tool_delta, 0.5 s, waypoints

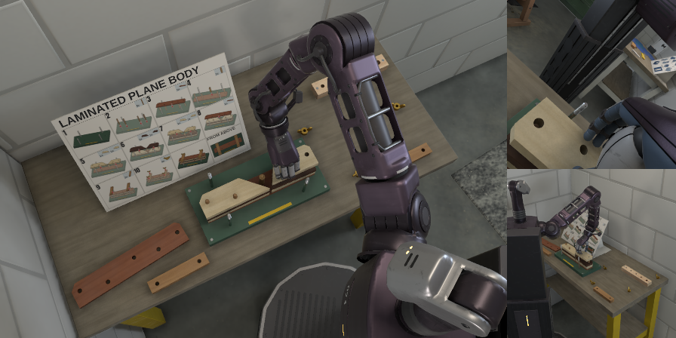R 92 1053 414, 0 100 0, 43 0 -90, 30, tips 13 19 104, 18 61 105, 3 63 105, -11 64 102, -23 66 92. Base. Camera 1177, 1 94 35, 100 -1 0

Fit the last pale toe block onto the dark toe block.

R502502533500500500506t500496501i500503500m500500500r500500500l500500500 B500500500
